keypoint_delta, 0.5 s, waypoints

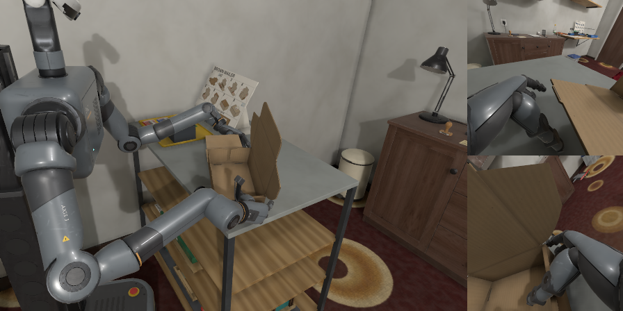R 91 573 813, -5 27 96, 91 40 -7, 69, tips 17 -11 122, 29 106 124, 6 44 75, -13 40 67. L 46 597 1182, 16 75 -65, -97 -1 -25, 71, tips 17 13 122, 29 -106 123, 6 -44 75, -13 -41 67. Base. Camera 1447, 2 46 89, 100 -5 0

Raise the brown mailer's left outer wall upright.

R498500510506530495500519489t490504499i500500500m500500500r500500500 L519492488472455472477493472t500499501i500499500m500500500r500500500
